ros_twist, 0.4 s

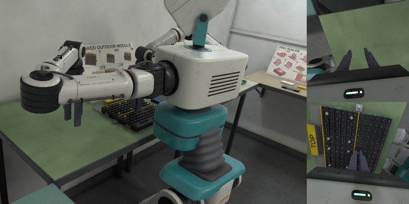R 340 14 52, 0 0 -100, -99 -14 0, 8. L 300 360 91, 0 0 -100, 99 14 0, 50. Base. Camera -501 755 551, 66 -65 -38, -66 -74 13

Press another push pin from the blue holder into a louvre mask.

right_twist: {linear: {x: 0.000, y: 0.000, z: -0.026}, angular: {x: 0.00, y: 0.00, z: 0.00}}
right_gripper: {position: 0.000}
left_twist: {linear: {x: 0.000, y: 0.000, z: 0.000}, angular: {x: 0.00, y: 0.00, z: 0.00}}
left_gripper: {position: 0.050}
cmd_vel: {linear: {x: 0.000, y: 0.000}, angular: {z: 0.000}}
